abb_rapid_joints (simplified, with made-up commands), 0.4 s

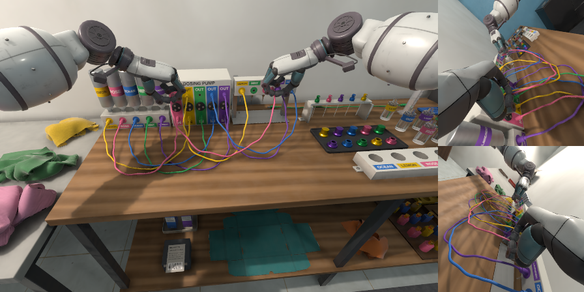R joints 131 49 -91 73 135 -61 -77, 897 -244 960, 26 21 -94, 5 97 23, 0, tips 25 48 134, 27 66 137, 9 54 88. L joints 124 42 -81 80 120 -55 -60, 892 99 950, 26 -21 -94, -6 97 -24, 0, tips 24 -49 133, 28 -67 135, 9 -54 88. Torso joints 287. Base. Head -5 38. Camera 262 -7 1248, 78 -6 -62, -8 -100 0
T_ROB_R: MoveAbsJ [130.8,49.3,-91.3,73.2,134.8,-60.7,-76.6], v10, fine, tool0;
T_ROB_R: g_MoveTo 0.0;
T_ROB_R: Set_thumb [25.1,47.7,133.5];
T_ROB_R: Set_index [27.4,66.2,136.6];
T_ROB_R: Set_middle [8.6,54.3,88.0];
T_ROB_L: MoveAbsJ [123.8,41.5,-81.3,79.7,120.1,-54.6,-60.5], v10, fine, tool0;
T_ROB_L: g_MoveTo 0.0;
T_ROB_L: Set_thumb [24.0,-49.1,133.1];
T_ROB_L: Set_index [27.6,-66.7,135.2];
T_ROB_L: Set_middle [8.8,-54.1,87.9];
Set_torso [286.6];
Set_base [0.0,0.0,0.0];
Set_head [-4.6,38.2];

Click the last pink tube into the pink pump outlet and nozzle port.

T_ROB_R: MoveAbsJ [134.5,44.0,-96.3,68.7,128.4,-65.5,-70.3], v60, fine, tool0;
T_ROB_R: Set_thumb [24.4,52.2,131.2];
T_ROB_R: Set_index [28.7,60.3,133.3];
T_ROB_R: Set_middle [8.6,54.3,87.8];
T_ROB_L: MoveAbsJ [127.1,38.3,-85.7,76.1,117.2,-57.1,-56.3], v50, fine, tool0;
T_ROB_L: Set_thumb [24.7,-52.9,131.1];
T_ROB_L: Set_index [28.3,-62.7,133.2];
T_ROB_L: Set_middle [8.7,-54.0,87.8];
Set_base [-0.1,0.0,0.0];
Set_head [-4.5,38.2];
